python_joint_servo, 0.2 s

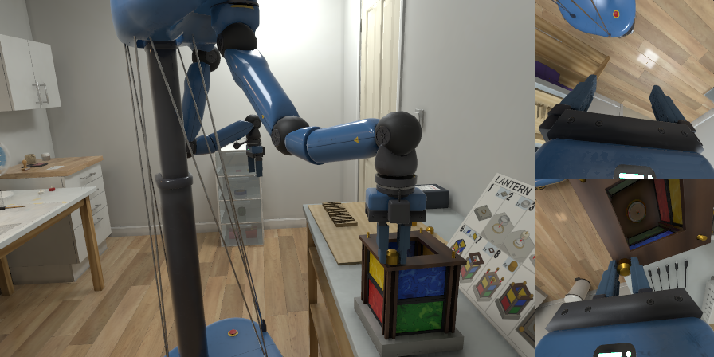R joints 81 41 61 0 -102 38, 175 -793 206, -1 0 -100, 88 -48 -1, 24. L joints 9 -25 134 0 -109 -9, 271 244 148, 0 0 -100, 0 100 0, 94. Torso joints 833. Base. Camera -248 -1283 512, 34 91 -24, 93 -36 -5
right.servo_j([1.406, 0.723, 1.058, -0.006, -1.784, 0.663])
right.gripper.move(0.024)
left.servo_j([0.149, -0.436, 2.340, 0.001, -1.902, -0.153])
left.gripper.move(0.094)
torso.move(0.833)
base.move(0.000, 0.000, 0.000)

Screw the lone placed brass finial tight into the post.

right.servo_j([1.405, 0.725, 1.054, -0.004, -1.784, 1.136])
right.gripper.move(0.000)
